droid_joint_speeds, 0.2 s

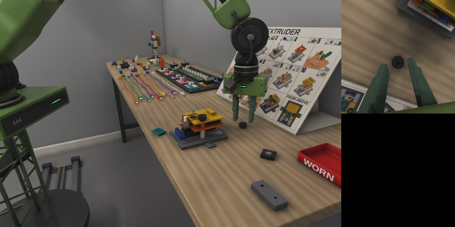R joints 0 48 95 0 37 -72, 917 1 22, 0 0 -100, -95 31 0, 34. Torso joints 597. Base. Camera 846 -644 317, -21 90 -38, 98 20 -7

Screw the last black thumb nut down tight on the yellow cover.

[0.00, 0.05, 0.02, 0.00, -0.07, 0.00, 0.68, 0.001, 0.000, 0.000, 0.00]
